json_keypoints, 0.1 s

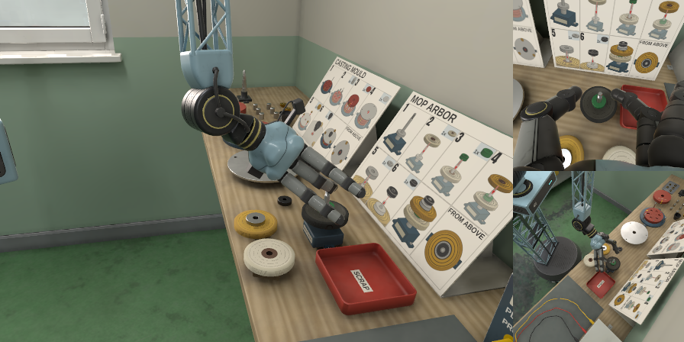R 683 -170 1004, 77 -28 -58, -34 -94 0, 51, tips 0 -42 176, 30 125 156, 0 33 178, -30 123 158. Base. Camera 137 -635 1372, 56 69 -45, 78 -62 2
{"arm": {"points": [591.3, -136.4, 1073.4, 695.3, -136.8, 1003.8, 671.0, -203.5, 1004.1], "thumb": [0.0, -41.6, 175.8], "index": [30.3, 125.3, 156.5], "middle": [0.0, 32.7, 177.8], "ring": [-30.3, 123.2, 157.7]}, "base": [0.0, 0.0, 0.000]}

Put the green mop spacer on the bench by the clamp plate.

{"arm": {"points": [596.0, -151.8, 1037.2, 698.7, -149.1, 968.0, 681.7, -208.1, 967.6], "thumb": [0.0, -34.4, 174.8], "index": [30.3, 122.9, 158.6], "middle": [0.0, 24.8, 176.3], "ring": [-30.3, 122.8, 158.2]}, "base": [0.1, 0.0, 0.000]}
